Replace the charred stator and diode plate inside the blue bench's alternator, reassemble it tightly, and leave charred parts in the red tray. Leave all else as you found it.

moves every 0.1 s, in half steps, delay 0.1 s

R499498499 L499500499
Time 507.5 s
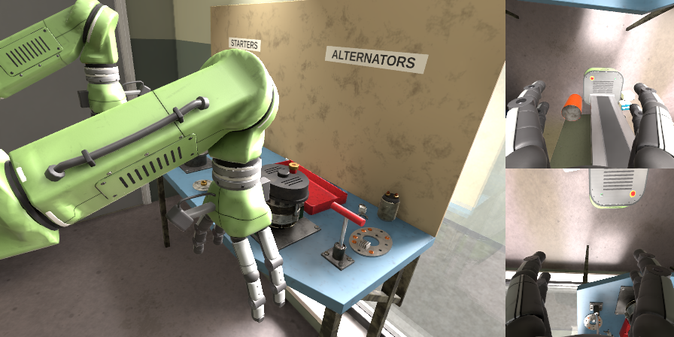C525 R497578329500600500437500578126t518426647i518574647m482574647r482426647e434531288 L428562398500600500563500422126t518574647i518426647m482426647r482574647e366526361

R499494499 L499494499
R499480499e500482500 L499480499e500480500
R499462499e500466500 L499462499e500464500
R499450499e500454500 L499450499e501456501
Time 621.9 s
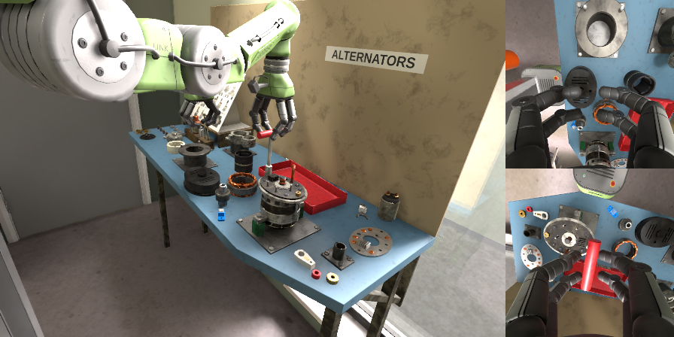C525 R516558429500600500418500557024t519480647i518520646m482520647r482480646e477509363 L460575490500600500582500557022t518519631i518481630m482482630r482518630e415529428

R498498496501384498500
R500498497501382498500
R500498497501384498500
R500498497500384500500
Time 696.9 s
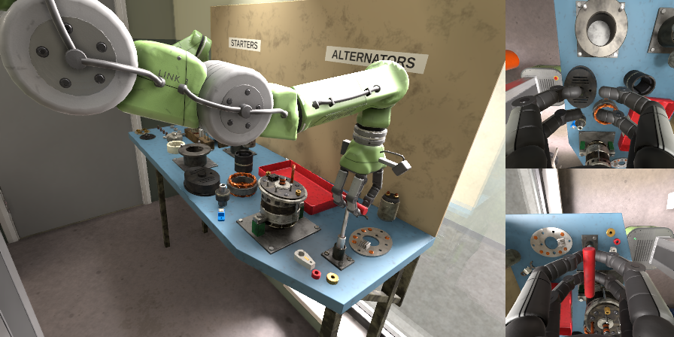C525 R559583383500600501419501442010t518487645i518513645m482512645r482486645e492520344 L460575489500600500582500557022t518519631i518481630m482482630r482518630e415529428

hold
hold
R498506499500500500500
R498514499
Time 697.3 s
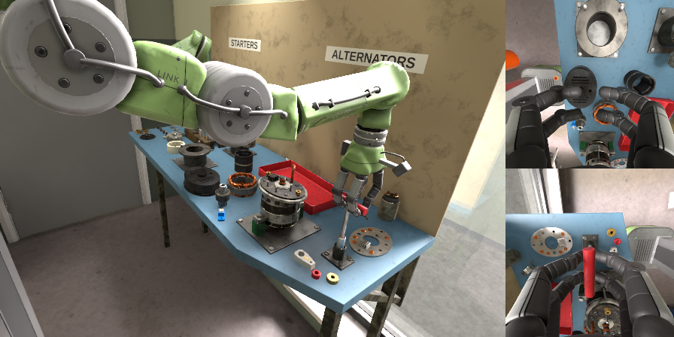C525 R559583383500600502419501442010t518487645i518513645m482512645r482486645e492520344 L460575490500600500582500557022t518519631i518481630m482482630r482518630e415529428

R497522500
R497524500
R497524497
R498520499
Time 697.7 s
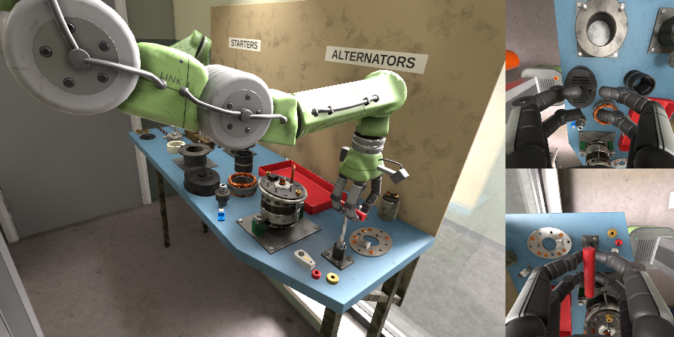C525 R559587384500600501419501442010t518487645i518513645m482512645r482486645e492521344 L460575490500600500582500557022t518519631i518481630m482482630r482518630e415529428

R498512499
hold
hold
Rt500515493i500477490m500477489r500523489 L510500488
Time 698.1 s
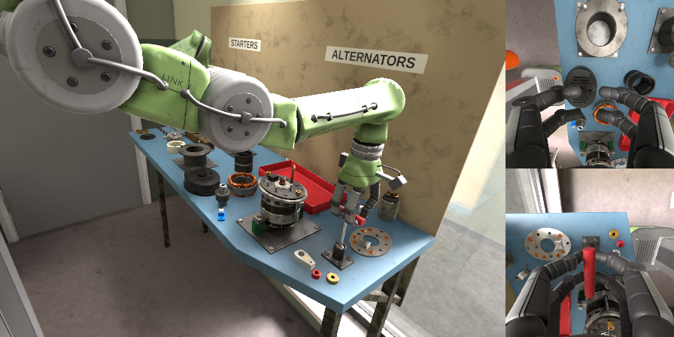C525 R559590383500600501419501442010t518487645i518513645m482512645r482486645e492522344 L460575489500600500582500557022t518519631i518481630m482482630r482518630e415529428

R498500499t500499500i500499500m500499500r500501500 L526504472
Ri500501500m500501500r500499500 L545508449
Rt500499500i500501500m500501500r500499500 L561510431
Rt500499500i500501500m500501500r500499500 L573512420
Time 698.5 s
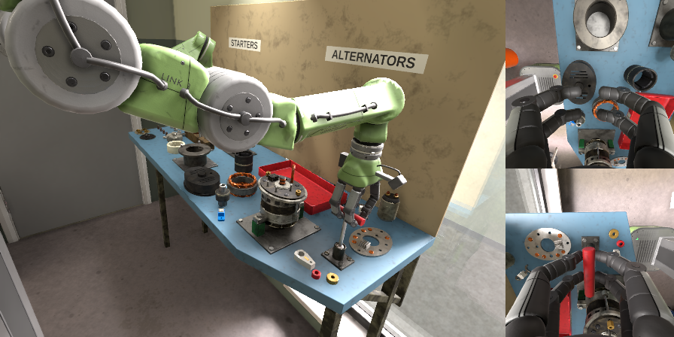C525 R559590384501600501419501442014t518485646i518514646m482514646r482484646e492522344 L465576484500600500582500557022t518519631i518481630m482482630r482518630e416530426

R497500497t500498500i500502500m500502500r500498500 L576512415500502500500
L578512414
R498496499 L578512414
R498482499t500499500i500503500m500503500r500498500 L578514414
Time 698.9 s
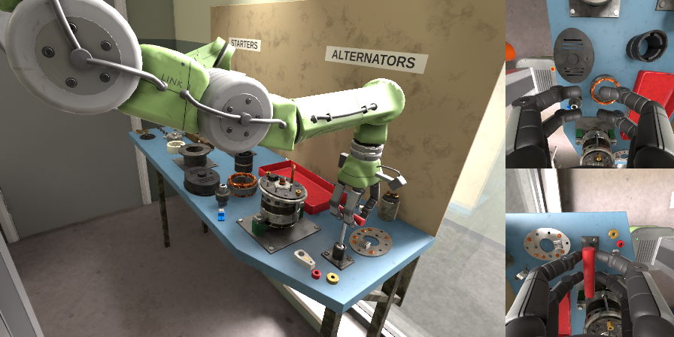C525 R559590383500600501419501442017t518483646i518516646m482516646r482483646e492522344 L481579467499600500583500557022t518519631i518481630m482482630r482518630e420532421

R500466500t500498500m500504500 L576514415
R502448504t500498501i500503501r500498501 L576512415
R505438509t500498501 L576512415
R507442514499500502500i500502501 L574512418
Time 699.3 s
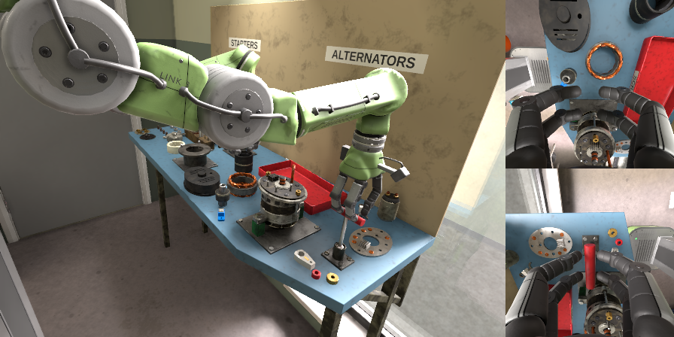C525 R560584384500600502419501442022t518481646i518519646m482519646r482481646e492521344 L497582450499600500583500556022t518519631i518481630m482482630r482518630e428532417

R508454515r500499500 L569514425498502499500
R505476509t500499500m500501501 L549516445
R502490504 L528516466
L510510485
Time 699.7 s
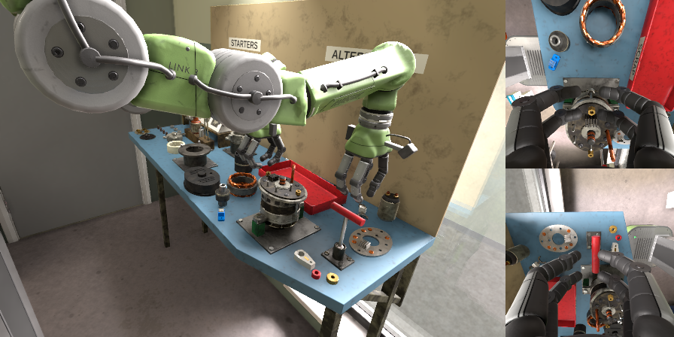C525 R562575386500600501419500442024t518480646i518520647m482520646r482480647e495516347 L511585434499600500583501556022t518519631i518481630m482482630r482518630e437530414

hold
hold
R496498499
hold
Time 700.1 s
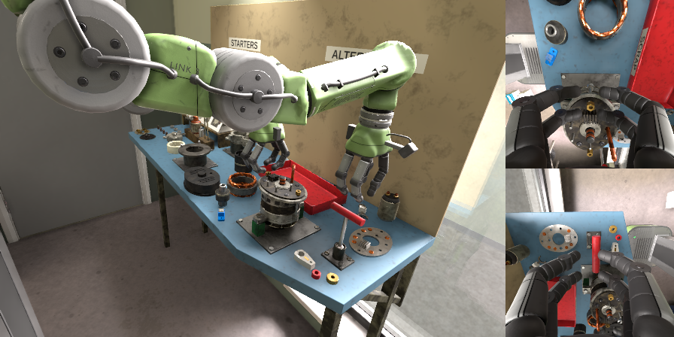C525 R562575387500600501419500442025t518479646i518520647m482521647r482479647e495516347 L513587432500600500583500556022t518519631i518481630m482482630r482518630e438531413

hold
L499500502
L497500503
hold
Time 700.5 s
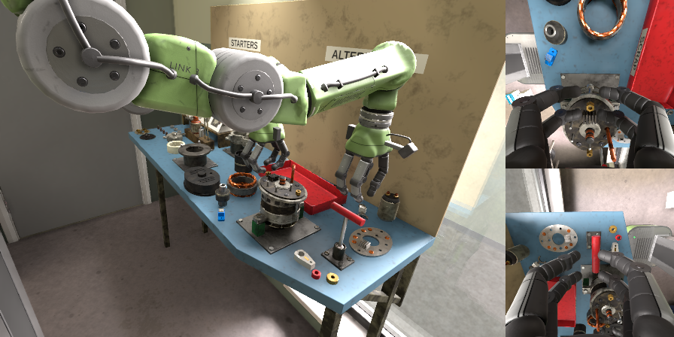C525 R562575386500600501419500442025t518479646i518520647m482521647r482479647e495516347 L513587433500600500583500556022t518519631i518481630m482482630r482518630e438531413

hold
hold
L499504502e503492500
Re505506504 L500510500e503490503
L500514500501500498500e503496500
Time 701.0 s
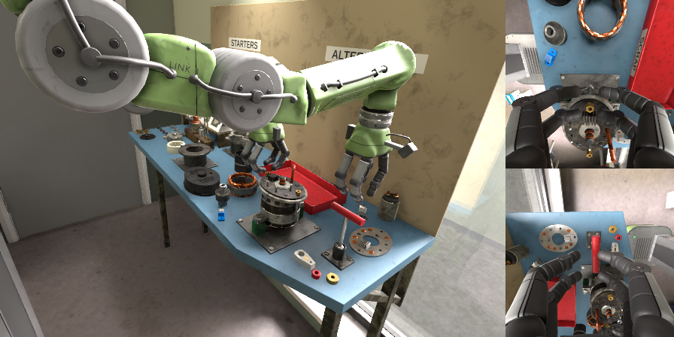C525 R561575386500600501419500442025t518479646i518520647m482521647r482479647e495516347 L513587433500600500583500556022t518519631i518481630m482482630r482518630e438530414

L497514500e503502500
Le503500500
hold
hold
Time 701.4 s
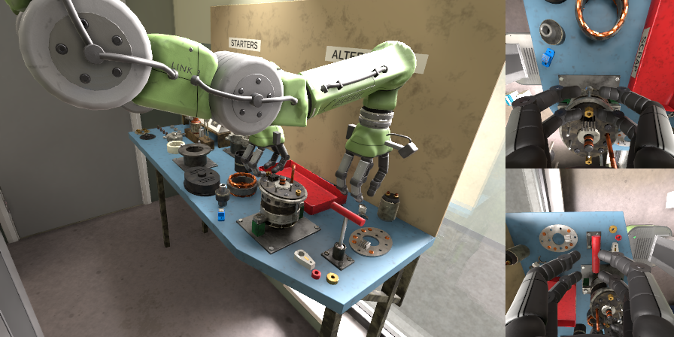C525 R562575387500600501419500442025t518479646i518520647m482521647r482479647e495517347 L513590433500600500583500556022t518519631i518481630m482482630r482518630e438530413

hold
Lt500494500i500505500m500505500r500495500
L498500499
hold
Lt500497500i500505500m500505500r500495500
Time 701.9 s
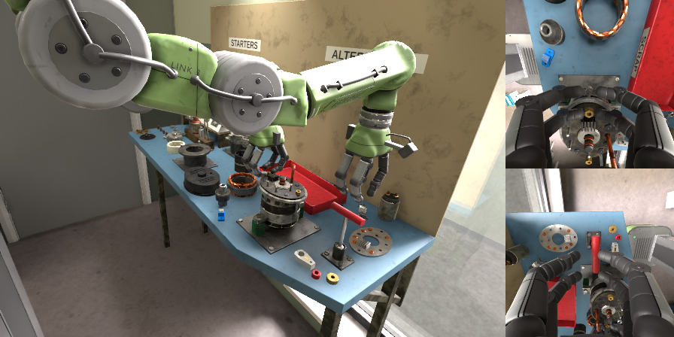C525 R561575386500600501419500442025t518479646i518520647m482521647r482479647e495517347 L513590433500600500583500556013t518514631i518485630m482485630r482515630e438530413

L497498500t500497500i500505500m500505500r500495500
Li500505500m500502500r500495500
Lt500497500i500505500m500499500r500501500
Lt500496500i500505500
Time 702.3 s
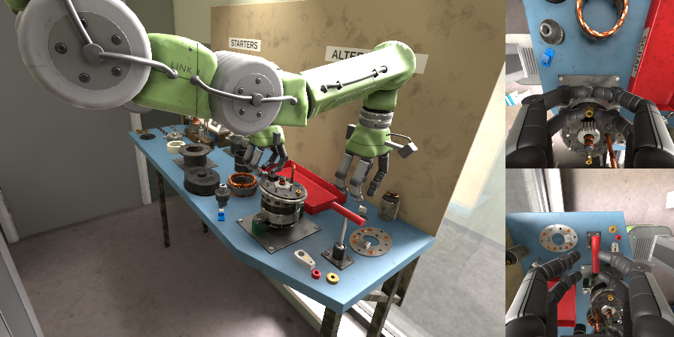C525 R561575386500600501419500442025t518479646i518520647m482521647r482479647e495517347 L513590433500600500583499556005t518511631i518490630m482487631r482512631e438530413

Lt500496500i500505500
Lt500496500i500504500
Lt500501500i500501500m500501500r500499500
Lt500499498i500503498m500505498r500495498
L497496500500498500500m500504498r500496498
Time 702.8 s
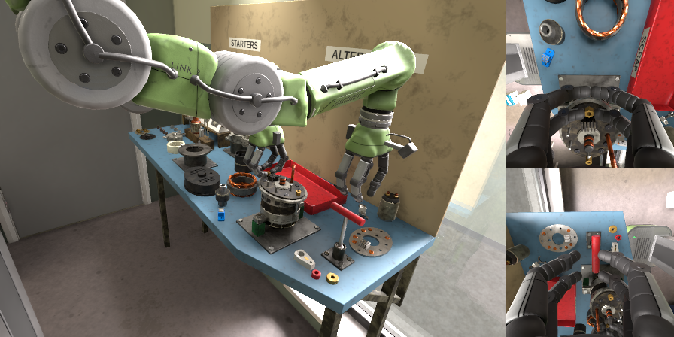C525 R561575386500600501419500442025t518479646i518520647m482521647r482479647e495517347 L513590433500600500583500556000t518507631i518494631m482486631r482513631e438530413

L496492499500492500500t500497498i500505497m500506497r500494497
L496488499500486500500i500504497m500505497r500495497
L496486499500484500500t500499500i500502499m500503499r500497499
L497488497500488500500
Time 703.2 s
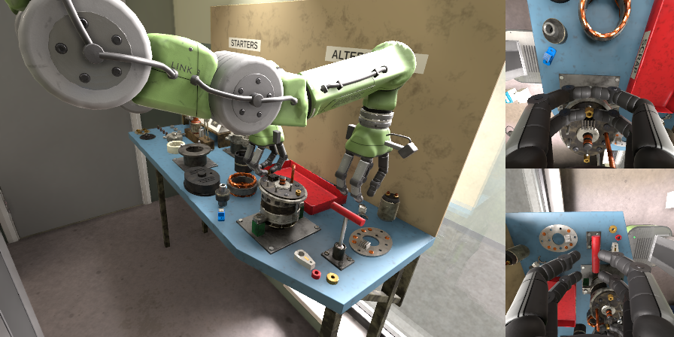C525 R561575386500600501419500442025t518479646i518520647m482521647r482479647e495517347 L513589433500600500580500560000t518507630i518495630m482488630r482512630e438530413

hold
Lt500499499
hold
hold
Rt500497500i500503500m500502500r500497500 L496486505500502500500
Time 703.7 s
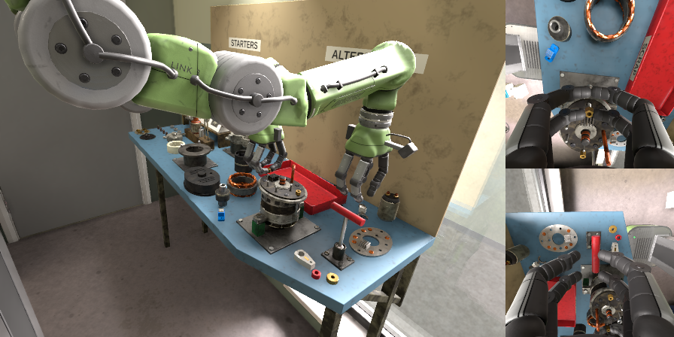C525 R561575386500600501419500442025t518479646i518520647m482521647r482479647e495517347 L513587433500600500577500564000t518508630i518495630m482487631r482512631e438530413

L491476511500504500500
Rt500498500r500498500 L477492533502508501500
L466524550500514503500
L471560541500512503500
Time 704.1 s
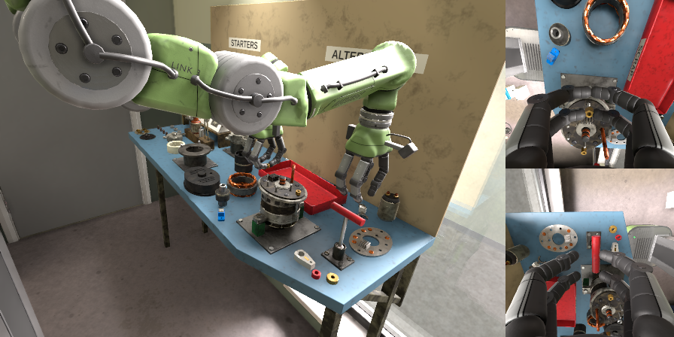C525 R562575386500600501419500442030t518477646i518523647m482523647r482477647e495517347 L511585436500600501579500562000t518508630i518495630m482487631r482512631e437529414

L484588523500506500500
L494602508
L497604500
R498498499 L500596497
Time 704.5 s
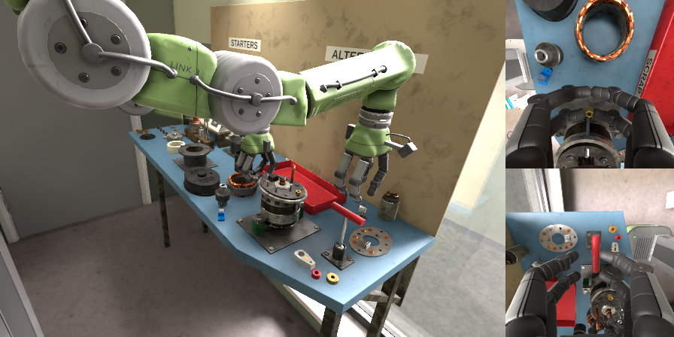C525 R561575387500600501419500442031t518477646i518523647m482523647r482477647e495517347 L507601442498600500582501557000t518508630i518495630m482487631r482512631e435532416

L498586496
L497566497
L497546497
L498528499
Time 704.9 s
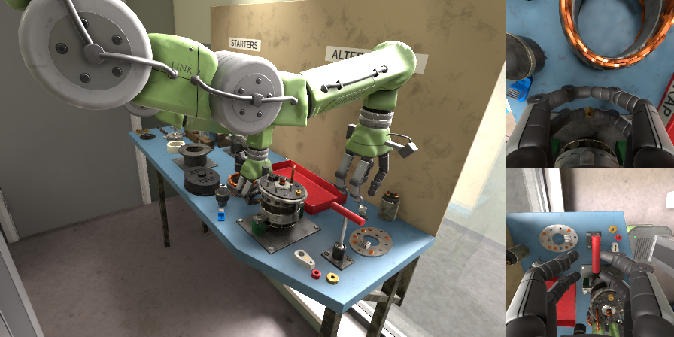C525 R562575387500600501419500442031t518477646i518523647m482523647r482477647e495517347 L507619442498600500582501557000t518508630i518495630m482487631r482512631e438533417

L498520499
L497510500
hold
hold
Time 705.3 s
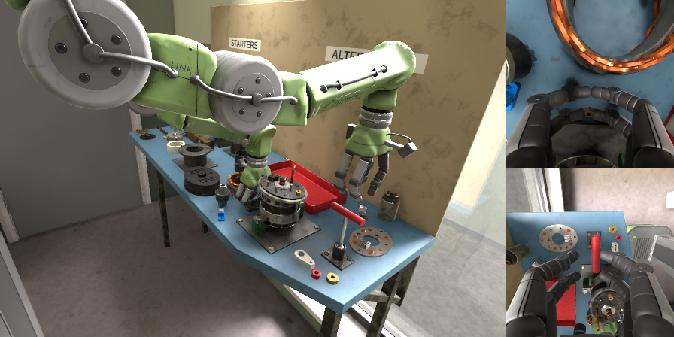C525 R561575387500600501419500442031t518477646i518523647m482523647r482477647e495517347 L508624442499600501582501557000t518508630i518495630m482487630r482512630e440532418

Lt500500499i500500499m500502499r500498499
Lt500505500i500495500m500499500r500502500
Lt500509500i500489500m500495500r500506500
Lt500510501i500487501m500494501r500507501
Lm500493501r500507501
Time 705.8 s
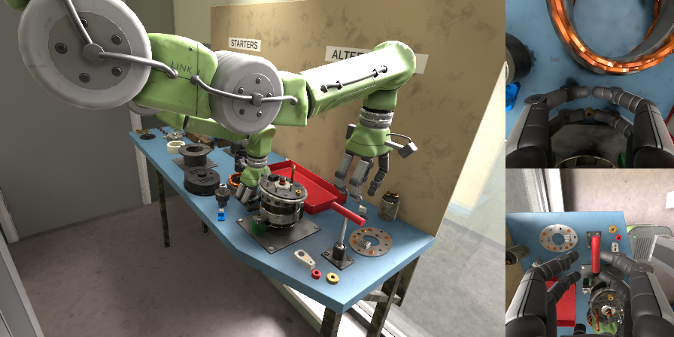C525 R561575387500600501419500442031t518477646i518523647m482523647r482477647e495517347 L508624442499600501582500557005t518512630i518491630m482487630r482513630e440532418

Lt500505501m500494501r500506501
Li500496500m500495501
Lt500503501
R502498491 L497494497
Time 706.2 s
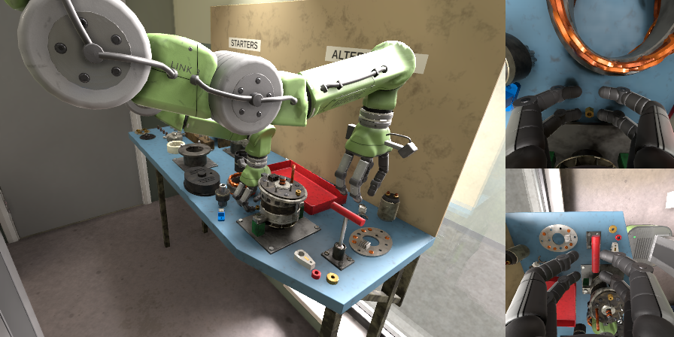C525 R561575386500600501419500442031t518477646i518523647m482523647r482477647e495517347 L507624442499600501582500557022t518519630i518481630m482481630r482519630e440532418

R510498479 L497478497i500500501r500502501
R523498457498500499500 L498452499t500499500i500501500m500501500r500500501
R537498434 L498424499r500498500
R547496414 L501402496m500502500
